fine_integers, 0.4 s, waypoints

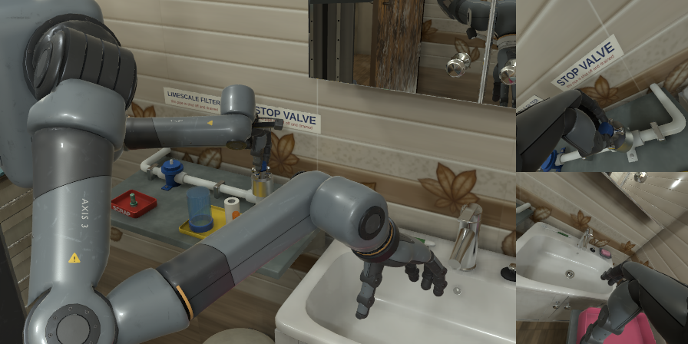R 388 -424 216, 0 1 -100, 100 0 0, 96, tips 17 -13 122, 29 106 123, 6 107 125, -18 107 121. L 567 184 128, 0 2 -100, -75 -66 -1, 16, tips 16 -30 123, 25 -64 124, 6 -62 123, -14 -43 56. Base. Camera -158 -917 819, 48 74 -48, 82 -57 -5
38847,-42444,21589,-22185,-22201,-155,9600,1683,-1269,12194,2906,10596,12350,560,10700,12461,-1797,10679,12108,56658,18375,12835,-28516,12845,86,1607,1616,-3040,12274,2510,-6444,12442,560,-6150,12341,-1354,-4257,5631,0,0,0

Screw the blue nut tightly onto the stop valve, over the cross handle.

38966,-42424,21578,-22214,-22215,4,9600,1682,-1267,12195,2905,10594,12350,560,10698,12462,-1797,10676,12109,56658,18375,12635,-20597,23621,48,197,1874,-4594,11799,2409,-5242,12061,560,-5760,12202,-1324,-4131,5762,-4,6,-3
